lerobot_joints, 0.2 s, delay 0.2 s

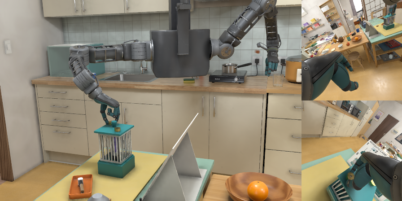R joints 93 77 -106 92 -52 71 96, 468 -392 228, -2 0 -100, 3 100 0, 11, tips 15 28 124, 15 63 125, 7 45 63, -10 42 56. L joints -17 147 -116 120 49 84 23, -17 545 332, -2 -17 -98, -99 17 -1, 23, tips 15 -20 124, 15 -73 125, 7 -43 74, -10 -40 66. Torso joints 387. Base. Camera 1837 -311 644, -97 7 -23, 8 100 -3
{"right_j1.pos": 93.2, "right_j2.pos": 76.7, "right_j3.pos": -105.6, "right_j4.pos": 92.0, "right_j5.pos": -51.9, "right_j6.pos": 70.9, "right_j7.pos": 96.3, "right_grip.pos": 12, "right_thumb_x.pos": 15.0, "right_thumb_y.pos": 28.0, "right_thumb_z.pos": 123.9, "right_index_x.pos": 15.2, "right_index_y.pos": 63.2, "right_index_z.pos": 125.4, "right_middle_x.pos": 6.8, "right_middle_y.pos": 45.1, "right_middle_z.pos": 63.2, "right_ring_x.pos": -9.8, "right_ring_y.pos": 42.5, "right_ring_z.pos": 56.4, "left_j1.pos": -16.7, "left_j2.pos": 146.8, "left_j3.pos": -115.7, "left_j4.pos": 119.5, "left_j5.pos": 49.1, "left_j6.pos": 83.7, "left_j7.pos": 23.5, "left_grip.pos": 24, "left_thumb_x.pos": 15.0, "left_thumb_y.pos": -19.9, "left_thumb_z.pos": 124.4, "left_index_x.pos": 15.2, "left_index_y.pos": -73.0, "left_index_z.pos": 125.4, "left_middle_x.pos": 6.6, "left_middle_y.pos": -43.4, "left_middle_z.pos": 73.6, "left_ring_x.pos": -9.8, "left_ring_y.pos": -40.4, "left_ring_z.pos": 66.0, "t1.pos": 387.4, "forward.pos": 0.0, "left.pos": 0.0, "turn_left.pos": 0.0}

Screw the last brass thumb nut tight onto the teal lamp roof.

{"right_j1.pos": 93.1, "right_j2.pos": 88.3, "right_j3.pos": -105.1, "right_j4.pos": 108.0, "right_j5.pos": -69.9, "right_j6.pos": 48.2, "right_j7.pos": 139.5, "right_grip.pos": 0, "right_thumb_x.pos": 15.9, "right_thumb_y.pos": 39.4, "right_thumb_z.pos": 120.8, "right_index_x.pos": 17.1, "right_index_y.pos": 50.5, "right_index_z.pos": 121.7, "right_middle_x.pos": 6.8, "right_middle_y.pos": 45.1, "right_middle_z.pos": 63.1, "right_ring_x.pos": -9.8, "right_ring_y.pos": 42.5, "right_ring_z.pos": 56.3, "left_j1.pos": -16.7, "left_j2.pos": 146.8, "left_j3.pos": -115.6, "left_j4.pos": 119.5, "left_j5.pos": 49.1, "left_j6.pos": 83.7, "left_j7.pos": 23.5, "left_grip.pos": 24, "left_thumb_x.pos": 14.6, "left_thumb_y.pos": -19.8, "left_thumb_z.pos": 124.4, "left_index_x.pos": 15.1, "left_index_y.pos": -73.1, "left_index_z.pos": 124.8, "left_middle_x.pos": 6.6, "left_middle_y.pos": -43.2, "left_middle_z.pos": 73.2, "left_ring_x.pos": -10.4, "left_ring_y.pos": -40.1, "left_ring_z.pos": 65.7, "t1.pos": 387.5, "forward.pos": 0.0, "left.pos": 0.0, "turn_left.pos": 0.0}
